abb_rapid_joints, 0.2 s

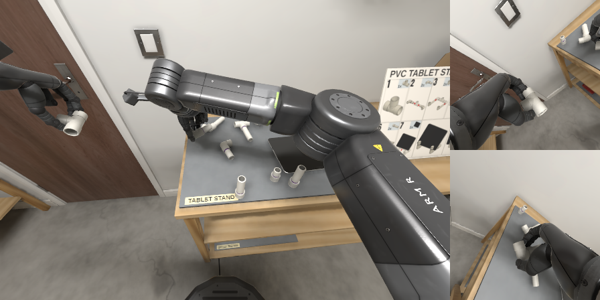R joints 110 -4 -85 74 61 -94 77, 562 106 96, -1 -8 -100, 100 -6 0, 35, tips 15 22 124, 23 72 125, 6 71 125, -10 43 56, -22 42 51. L joints 145 75 -105 105 90 -82 31, 484 389 201, 0 0 -100, -100 -1 0, 31, tips 17 -20 125, 24 -68 125, 6 -64 124, -10 -43 56, -22 -42 51. Torso joints 176. Base. Head 0 35. Camera 169 3 409, 71 0 -71, 0 -100 0
T_ROB_R: MoveAbsJ [110.1,-3.8,-85.1,74.3,61.5,-94.2,77.3], vmax, fine, tool0;
T_ROB_R: g_MoveTo 35.1;
T_ROB_R: Set_thumb [14.9,21.6,124.3];
T_ROB_R: Set_index [22.6,72.2,125.3];
T_ROB_R: Set_middle [6.5,71.2,124.8];
T_ROB_R: Set_ring [-10.3,43.0,55.6];
T_ROB_R: Set_little [-21.9,41.6,50.5];
T_ROB_L: MoveAbsJ [144.8,74.6,-104.7,105.2,89.7,-82.5,30.7], vmax, fine, tool0;
T_ROB_L: g_MoveTo 31.2;
T_ROB_L: Set_thumb [16.7,-19.6,124.6];
T_ROB_L: Set_index [23.7,-67.8,124.8];
T_ROB_L: Set_middle [6.0,-63.7,123.9];
T_ROB_L: Set_ring [-10.0,-43.3,56.0];
T_ROB_L: Set_little [-21.6,-42.2,51.2];
Set_torso [176.0];
Set_base [0.0,0.0,0.0];
Set_head [0.0,34.9];

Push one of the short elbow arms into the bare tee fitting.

T_ROB_R: MoveAbsJ [115.4,-0.4,-87.9,76.9,68.2,-92.5,67.7], vmax, fine, tool0;
T_ROB_R: g_MoveTo 20.6;
T_ROB_R: Set_thumb [18.2,55.2,112.4];
T_ROB_R: Set_index [21.3,53.6,120.7];
T_ROB_R: Set_middle [5.4,54.5,119.1];
T_ROB_R: Set_ring [-10.5,43.3,55.5];
T_ROB_R: Set_little [-21.2,40.8,51.0];
T_ROB_L: MoveAbsJ [144.9,74.6,-104.6,105.2,89.8,-82.6,30.7], vmax, fine, tool0;
T_ROB_L: g_MoveTo 16.0;
T_ROB_L: Set_thumb [18.7,-32.6,122.6];
T_ROB_L: Set_index [21.7,-55.8,121.8];
T_ROB_L: Set_middle [6.0,-60.7,122.9];
T_ROB_L: Set_ring [-10.1,-43.4,55.8];
T_ROB_L: Set_little [-21.2,-42.3,51.4];
Set_head [-0.1,35.0];
